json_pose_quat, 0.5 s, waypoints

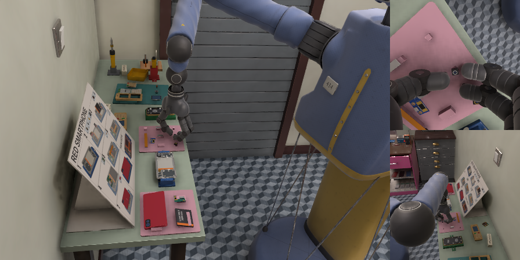R 609 -319 18, 1 0 -100, -58 81 0, 13, tips 0 -18 158, 15 17 160, -15 17 160. Camera 998 709 800, -35 -75 -56, -92 38 7
{"arm": {"position": [0.609, -0.319, 0.018], "rotation": [0.005, -0.307, 0.952, 0.001], "gripper": 0.013, "thumb": [0.000, -0.018, 0.158], "index": [0.015, 0.017, 0.160], "middle": [-0.015, 0.017, 0.160]}}

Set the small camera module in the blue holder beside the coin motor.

{"arm": {"rotation": [0.006, -0.307, 0.952, 0.001], "gripper": 0.002, "thumb": [0.000, -0.013, 0.158], "index": [0.015, 0.012, 0.160], "middle": [-0.015, 0.012, 0.160]}}
